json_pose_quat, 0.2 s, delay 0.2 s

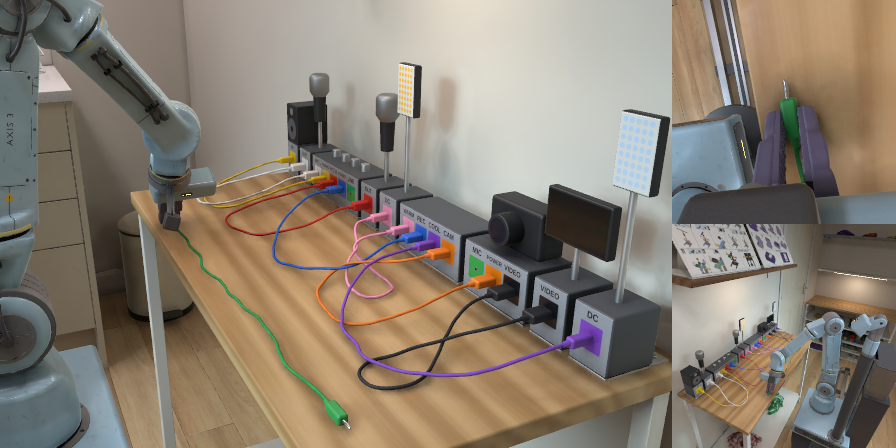R 328 236 818, -1 50 -87, 100 2 0, 11. Base. Camera 90 -912 1211, 42 84 -34, 90 -44 -1
{"arm": {"position": [0.328, 0.236, 0.818], "rotation": [0.182, -0.677, -0.690, -0.180], "gripper": 0.011}, "base": [0.000, 0.000, 0.000]}

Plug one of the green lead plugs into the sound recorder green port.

{"arm": {"position": [0.354, 0.225, 0.862], "rotation": [0.166, -0.735, -0.628, -0.196], "gripper": 0.000}}
